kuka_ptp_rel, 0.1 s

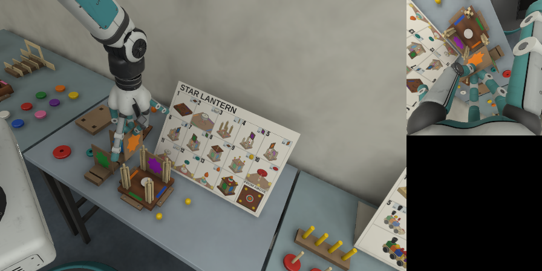R joints -22 11 131 0 38 -93, 419 144 241, 0 0 -100, -42 91 0, 4, tips 0 -9 147, 109 -36 133, 6 8 147, -7 9 147, -109 -36 133. Torso joints 784. Base. Camera 214 -346 755, 50 51 -70, 79 -59 13

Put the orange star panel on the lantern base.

PTP_REL {A1 -0.01, A2 0.34, A3 -0.02, A4 -0.03, A5 -0.30, A6 0.27}
GRIP(0.0)
